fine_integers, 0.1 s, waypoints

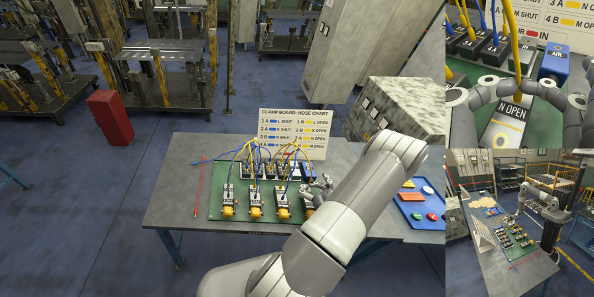R 466 -394 92, 94 3 -34, 3 -100 0, 0, tips 0 -15 156, 30 96 176, 0 9 159, -30 97 176. Base. Head -13 45. Camera 17 141 904, 69 -16 -71, -22 -97 0
46588,-39422,9203,-25577,-326,-17931,46,0,-1464,15649,3034,9558,17601,0,913,15856,-3034,9749,17561,0,0,0,-2253,7888

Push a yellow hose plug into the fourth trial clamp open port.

46330,-39474,9196,-25553,-360,-17933,0,0,-1565,15500,3034,11267,16642,0,810,15505,-3034,11255,16657,-5,0,-8,-2253,7887
